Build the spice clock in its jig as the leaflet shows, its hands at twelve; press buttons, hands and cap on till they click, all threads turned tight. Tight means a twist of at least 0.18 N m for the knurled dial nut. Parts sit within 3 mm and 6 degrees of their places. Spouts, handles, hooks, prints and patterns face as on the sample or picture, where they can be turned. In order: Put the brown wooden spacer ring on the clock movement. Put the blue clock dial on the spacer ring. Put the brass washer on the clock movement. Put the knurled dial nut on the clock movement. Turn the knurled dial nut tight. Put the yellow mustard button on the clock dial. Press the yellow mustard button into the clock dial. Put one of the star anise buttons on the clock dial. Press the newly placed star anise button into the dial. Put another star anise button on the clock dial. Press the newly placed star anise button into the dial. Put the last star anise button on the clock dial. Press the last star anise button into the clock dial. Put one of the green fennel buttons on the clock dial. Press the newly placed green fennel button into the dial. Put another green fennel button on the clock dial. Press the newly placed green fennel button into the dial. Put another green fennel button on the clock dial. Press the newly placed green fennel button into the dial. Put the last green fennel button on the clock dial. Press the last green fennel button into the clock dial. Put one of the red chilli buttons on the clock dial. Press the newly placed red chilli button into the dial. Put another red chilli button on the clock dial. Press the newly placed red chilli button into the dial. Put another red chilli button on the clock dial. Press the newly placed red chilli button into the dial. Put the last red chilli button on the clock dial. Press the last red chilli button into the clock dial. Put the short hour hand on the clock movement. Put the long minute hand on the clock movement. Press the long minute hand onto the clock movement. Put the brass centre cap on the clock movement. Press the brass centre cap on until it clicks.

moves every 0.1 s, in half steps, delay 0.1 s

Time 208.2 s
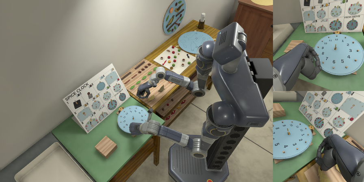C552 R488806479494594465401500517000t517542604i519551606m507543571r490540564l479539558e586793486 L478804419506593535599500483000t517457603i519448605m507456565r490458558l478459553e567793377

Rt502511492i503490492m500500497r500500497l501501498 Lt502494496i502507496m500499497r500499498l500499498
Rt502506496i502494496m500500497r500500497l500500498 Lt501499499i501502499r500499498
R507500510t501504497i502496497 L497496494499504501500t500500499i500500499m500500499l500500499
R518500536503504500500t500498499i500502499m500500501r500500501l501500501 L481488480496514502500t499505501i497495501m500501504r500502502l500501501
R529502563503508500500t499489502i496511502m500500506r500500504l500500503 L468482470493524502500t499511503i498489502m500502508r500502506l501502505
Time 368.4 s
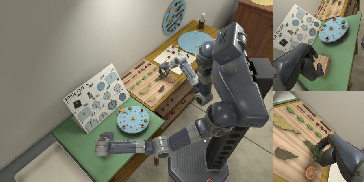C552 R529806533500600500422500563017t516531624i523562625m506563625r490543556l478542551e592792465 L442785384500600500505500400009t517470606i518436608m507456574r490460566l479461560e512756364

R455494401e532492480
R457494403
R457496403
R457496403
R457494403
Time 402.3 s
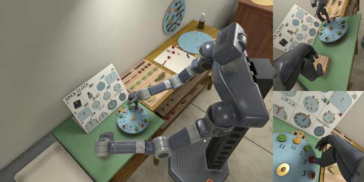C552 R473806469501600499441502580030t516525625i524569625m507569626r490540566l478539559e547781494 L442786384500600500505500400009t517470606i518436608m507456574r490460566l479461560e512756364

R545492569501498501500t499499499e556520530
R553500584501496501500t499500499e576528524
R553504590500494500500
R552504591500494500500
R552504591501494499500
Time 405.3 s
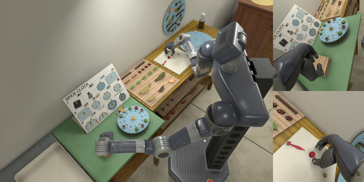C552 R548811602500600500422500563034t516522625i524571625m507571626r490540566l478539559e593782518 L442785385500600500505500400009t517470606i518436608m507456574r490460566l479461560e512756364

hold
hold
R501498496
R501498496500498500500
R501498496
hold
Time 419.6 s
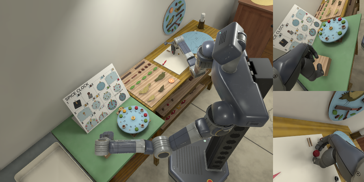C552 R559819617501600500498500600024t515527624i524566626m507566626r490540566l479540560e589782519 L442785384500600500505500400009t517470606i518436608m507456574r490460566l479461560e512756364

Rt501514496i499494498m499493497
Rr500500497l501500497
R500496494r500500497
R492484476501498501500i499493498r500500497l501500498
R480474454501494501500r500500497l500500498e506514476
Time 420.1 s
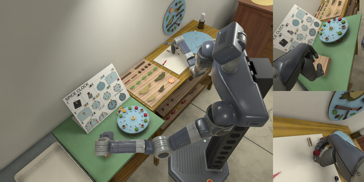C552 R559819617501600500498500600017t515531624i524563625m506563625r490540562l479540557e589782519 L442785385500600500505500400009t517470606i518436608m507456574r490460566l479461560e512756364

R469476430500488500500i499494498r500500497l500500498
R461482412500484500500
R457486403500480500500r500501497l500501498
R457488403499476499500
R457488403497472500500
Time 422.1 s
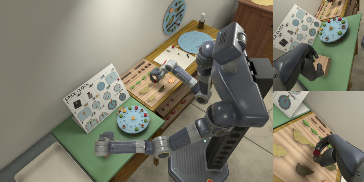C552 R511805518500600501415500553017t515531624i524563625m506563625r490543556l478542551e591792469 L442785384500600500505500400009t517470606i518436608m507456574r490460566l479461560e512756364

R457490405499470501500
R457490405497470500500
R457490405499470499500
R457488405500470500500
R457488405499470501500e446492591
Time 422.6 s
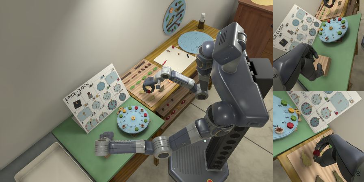C552 R499803491501600501404500527017t515531624i524563625m506563625r490543556l478542551e589793481 L442785384500600500505500400009t517470606i518436608m507456574r490460566l479461560e512756364

R457490405499470501500e430482588
R458490407497470500500
R457488405497468500500
R455486404499468501500
R455486404499470501500
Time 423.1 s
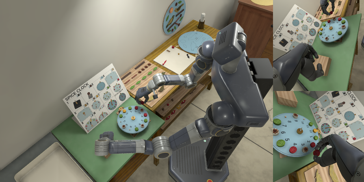C552 R486800465501600501400501498017t515531624i524563625m506563625r490543556l478542551e569788502 L442785384500600500505500400009t517470606i518436608m507456574r490460566l479461560e512756364

R455488404499470501500
R457488405499470501500
R457488405497472500500e419458482
R457492405497476500500e424458473
R457508411499480501500e439466463
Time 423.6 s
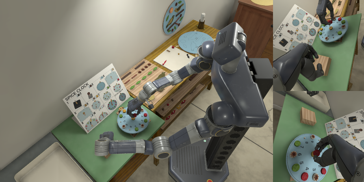C552 R474797438501600501405501470017t515531624i524563625m506563625r490543556l478542551e545777501 L442785384500600500505500400009t517470606i518436608m507456574r490460566l479461560e512756364

R463526422497484503500e459476459
R477540451497488503500
R491546483499492501500
R500532500499496501500
hold
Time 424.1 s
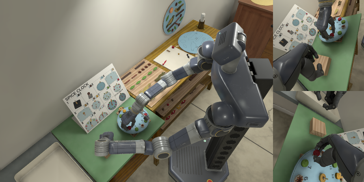C552 R465805421501600501410501457017t515531624i524563625m506563625r490543556l478542551e535772493 L442786384500600500505500400009t517470606i518436608m507456574r490460566l479461560e512756363

hold
R501500501
R501502501
R502506504
R503508506499500499500
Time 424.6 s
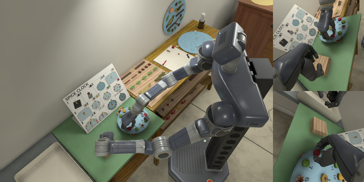C552 R465806421500600500410500456017t515531624i524563625m506563625r490543556l478542551e536773493 L442785384500600500505500400009t517470606i518436608m507456574r490460566l479461560e512756364

R503510506
R503510503
R501510501
R501508501t500509498i499495499m500496499
Rt500503499i500498499m500499499
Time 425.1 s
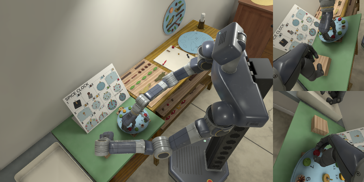C552 R465809422501600500410500456017t515531624i524563625m506563625r490543556l478542551e538774493 L442785384500600500505500400009t517470606i518436608m507456574r490460566l479461560e512756364

Rt500499500i500501500m500501500
Rt500498500i500502500m500502500
Rt500497500i500503500m500503500
Ri500503500
Ri500502500m500502500r500500501l500500501
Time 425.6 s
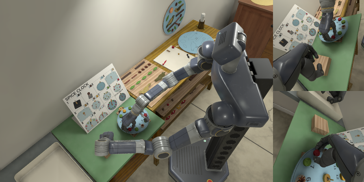C552 R465810422501600500410501456022t515529624i524565625m506565625r490543556l478542551e538774493 L442785384500600500505500400009t517470606i518436608m507456574r490460566l479461560e512756364

Rt500498500m500502500r500498504l500499504
R503498500i500501500r500499503l500499503
R503490500r500498506l501498505
R501482501l500500503
R496478499t500499500r500500504l500500503
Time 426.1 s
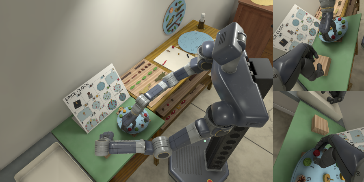C552 R465809422501600500410501456027t515526624i524568625m506568625r490541560l478540555e538774493 L442785384500600500505500400009t517470606i518436608m507456574r490460566l479461560e512756364

R491478495r500500502l500500502
R480488489r500500502
R473500486r500500502
R481512491l501500501
R496520499r500500501
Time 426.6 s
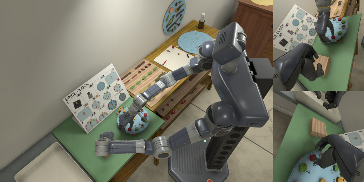C552 R461806420501600500410501456028t515525624i524568625m506568625r490540565l478540558e533771491 L442785384500600500505500400009t517470606i518436608m507456574r490460566l479461560e512756364

R503526503
R503532503l500499501
R502532504t501502501
hold
hold
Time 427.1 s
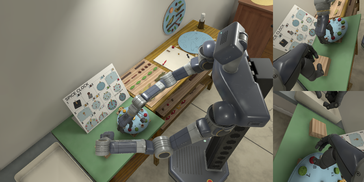C552 R460807419500600499410500456029t514524623i524568625m506568625r490540566l479539560e533770490 L443785384500600500505500400009t517470606i518436608m507456574r490460566l479461560e512756364

hold
R504512504t502503501
R506492508t502501501i500503500m500503500e500500511
R506468517499502504500
R515450531499506504500t500498500
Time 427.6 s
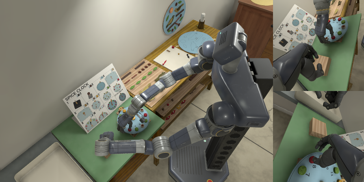C552 R460806419502600501410502456029t516525625i524569625m506569625r490540566l478539560e532770490 L442786384500600500505500400009t517470606i518436608m507456574r490460566l479461560e512756364

R531462561499510501500
R539482590499512501500t499498499
R541496603500516500500
R541504603501518499500e565532544
R539508602501520499500e569530537
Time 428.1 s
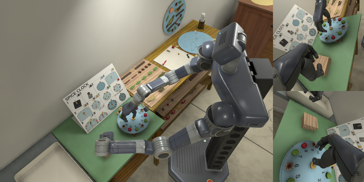C552 R467799438500600499406500466033t515523624i524571625m506571625r490540566l478539560e542776500 L442785384500600500505500400009t517470606i518436608m507456574r490460566l479461560e512756363

R541506603501522499500e576532524
R542506602501524499500e577532514
R541506603500524500500e575528504
R541508603501524499500
R539508602501522499500
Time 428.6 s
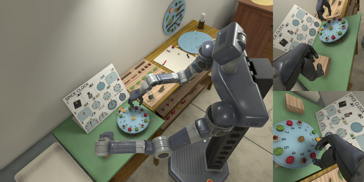C552 R478801466500600499401500486034t515522624i524571625m506571625r490540566l478539560e564785506 L442785384500600500505500400009t517470606i518436608m507456574r490460566l479461560e512756363

R541508600501522499500
R542506602501524499500
R542506602501524499500
R539506602501524499500
R541506600501524499500e527506479
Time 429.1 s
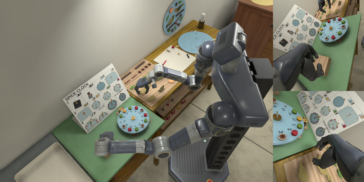C552 R489803494500600499400500509034t515522624i524571625m506571625r490540566l478539560e582791497 L442785384500600500505500400009t517470606i518436608m507456574r490460566l479461560e512756364

R541506600500524500500e522504485
R541506600500522500500e517502488
R542506602501522499500e511500494
R544504600503524500500e507500501
R545504599501524501500e507500507
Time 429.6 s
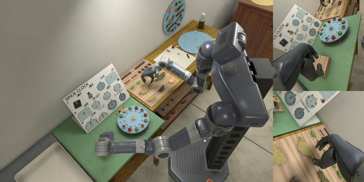C552 R500804522500600499405501531034t515522624i524571625m506571625r490540566l478539560e588792492 L442785384500600500505500400009t517470606i518436608m507456574r490460566l479461560e512756363

R548506596500524500500
R550506596501524499500
R553506596501524499500
R553504596500524500500
R552504594500522500500
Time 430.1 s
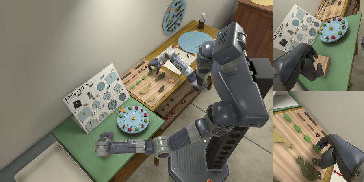C552 R513806549500600500414501552034t515522624i524571625m506571625r490540566l478539560e589791495 L442785384500600500505500400009t517470606i518436608m507456574r490460566l479461560e512756364

R552504594501522501500e511490535
R552506594501524501500
R555506594501524499500
R553504593501524499500
R552504594500524500500e496484537
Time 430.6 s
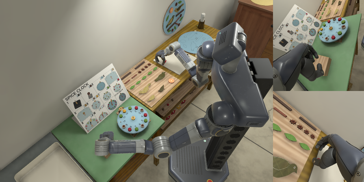C552 R528808575500600499428501569034t515522624i524571625m506571625r490540566l478539560e592789504 L442785384500600500505500400009t517470606i518436608m507456574r490460566l479461560e512756364

R552504594500524500500e493482540
R552504594503524500500
R553504593503524500500
R553504593503522500500
R553504593501520499500
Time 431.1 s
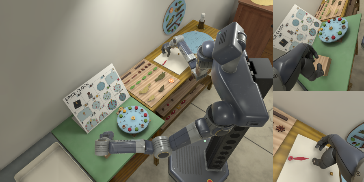C552 R542810602500600499446501584034t515522624i524571625m506571625r490540566l478539560e591783516 L442785384500600500505500400009t517470606i518436608m507456574r490460566l479461560e512756364

R553504593500520500500
R552504591501516501500
R549504589503512500500
R540502572503510500500e501450550
R530500553503508500500
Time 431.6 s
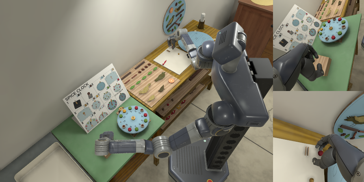C552 R556812628500600499460501592034t515522624i524571625m506571625r490540566l478539560e591771532 L442785385500600500505500400009t517470606i518436608m507456574r490460566l479461560e512756364

R519498526
R506498505
hold
hold
R501512496
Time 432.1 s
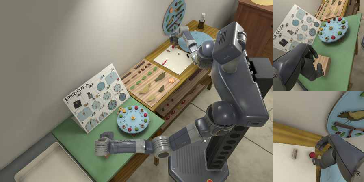C552 R560812635500600500463500593034t515522624i524571625m506571625r490540566l478539560e591765537 L442785384500600500505500400009t517470606i518436608m507456574r490460566l479461560e512756363

R503526494
R501530496
R500524497500502500500
R501516496
R503506497
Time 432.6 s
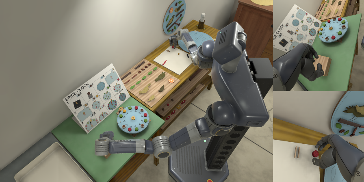C552 R560818635500600500464500593034t515522624i524571625m506571625r490540566l478539560e590767536 L442785385500600500505500400009t517470606i518436608m507456574r490460566l479461560e512756363

hold
R501498499
Rt500504500i500497500m500496500
Rt500511500i500489500m500488500
Rt500511500i500489500
Rt500503500i499499500m500499500
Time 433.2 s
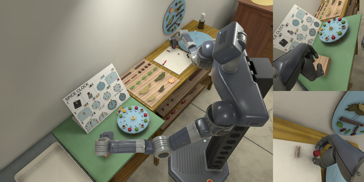C552 R560819635500600500464500593025t515526624i524567625m506567625r490540566l478539560e590767536 L442785384500600500505500400009t517470606i518436608m507456574r490460566l479461560e512756363

Rt500508498i499499499m500499498r500500498l501501498
Rt501513496i499497498m500496497r500500497
R501494496i499494498m500494497l501500497
R494478483500498500500t501512496i499493498m500492497r500500497l501500497
R483462465m500492498r500500497
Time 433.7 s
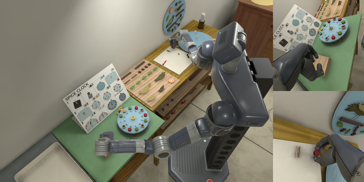C552 R560819634500600500464500593017t515532624i524564625m506564625r490540564l479540558e590767536 L442785385500600500505500400009t517470606i518436608m507456574r490460566l479461560e512756363

R466466436500496500500r500500497l500500498
R456478413500494500500m500493498r500500497l500500498
R448488403500494500500
R447492402500492500500r500501497l500501498
R447494402499490499500e499538445
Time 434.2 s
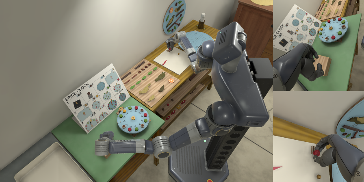C552 R550812617500600501461500592017t515531624i524563625m506563625r490540559l479540554e591778523 L442785384500600500505500400009t517470606i518436608m507456574r490460566l479461560e512756363

R448494403497490500500e498532449
R448494403499490501500i499495499r499501498l500501498e494528448
R447494402500490500500e491524448
R447494402499492499500e491520451
R447494402497490500500r500502499l500501500e491516454
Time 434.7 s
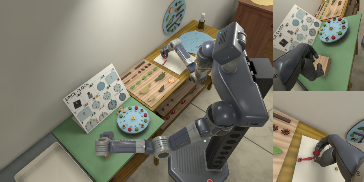C552 R535811590500600501453499588017t515531624i524563625m506563625r490542556l478541551e589787508 L442785384500600500505500400009t517470606i518436608m507456574r490460566l479461560e512756364

R448494403499490501500e494514456
R450494404500490500500
R450494404500490500500
R447492404499490501500
R448492403497492500500
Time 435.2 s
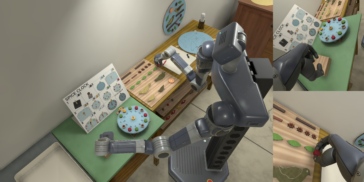C552 R520809564500600501445500583017t515532624i524563625m506563625r490543556l478542551e587791495 L442785384500600500505500400009t517470606i518436608m507456574r490460566l479461560e512756364

R450494404499492499500
R450496404500490500500
R448494406500490500500
R450494404500490500500
R448492406499490501500e485496522
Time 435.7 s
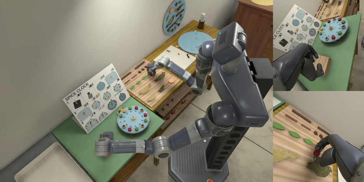C552 R505808537501600500438500578017t515532624i524563625m506563625r490543556l478542551e586792490 L442785384500600500505500400009t517470606i518436608m507456574r490460566l479461560e512756364

R448494403499490501500e479494532
R450494404500492500500
R450494404500492500500
R448494406497490500500
R448494406497490500500
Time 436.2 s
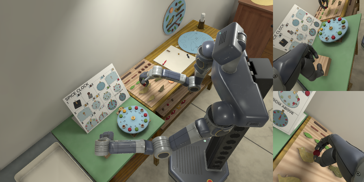C552 R491806511500600501432500573017t515532624i524563625m506563625r490543556l478542551e579791497 L442785384500600500505500400009t517470606i518436608m507456574r490460566l479461560e512756364

R450494404500490500500
R450492404500490500500
R448492406499490501500e420470507
R448494406499490501500t500511497m499493497e418468498
R450494404499490501500e420466483
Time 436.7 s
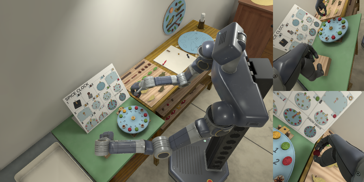C552 R476804484501600500425500566017t515532624i524563625m506563625r490543556l478542551e559785502 L442785384500600500505500400009t517470606i518436608m507456574r490460566l479461560e512756364

R450492404499492501500
R451492406500492500500
R451492406500490500500
R450494404499492501500
R450496407499494501500
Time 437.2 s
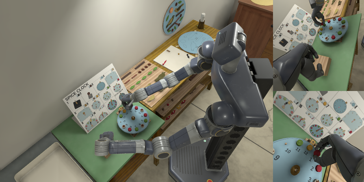C552 R461803458501600501420500560016t515531624i524562625m505563625r490543556l478542551e538775493 L442785384500600500505500400009t517470606i518436608m507456574r490460566l479461560e512756364

R453500413499494501500
R463510433499496501500
R479520458
R492516482499498501500e491490489
hold
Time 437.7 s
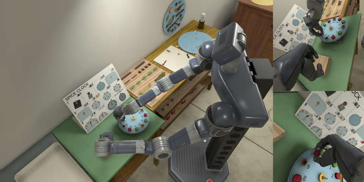C552 R449805437501600501417501556016t515531624i524562625m505563625r490543556l478542551e527765477 L442786384500600500505500400009t517470606i518436608m507456574r490460566l479461560e512756363

hold
hold
Rt499512497
hold
R502498504
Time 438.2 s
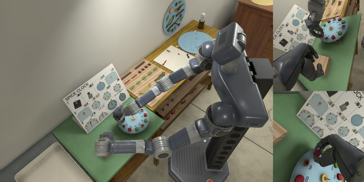C552 R449806436500600500417500556016t515531624i524562625m505563625r490543556l478542551e527765478 L442785384500600500505500400009t517470606i518436608m507456574r490460566l479461560e512756364

hold
hold
hold
R506498500
R507500498
R504506498
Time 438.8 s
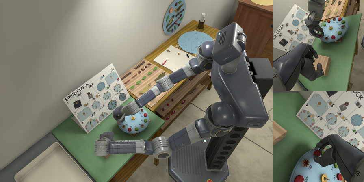C552 R449806437500600500417500556016t515531624i524562625m505563625r490543556l478542551e527765478 L442785384500600500505500400009t517470606i518436608m507456574r490460566l479461560e512756363

R503512500
R501512501
R501510501
R501508501
R501506501t500509497i500498499m500494498
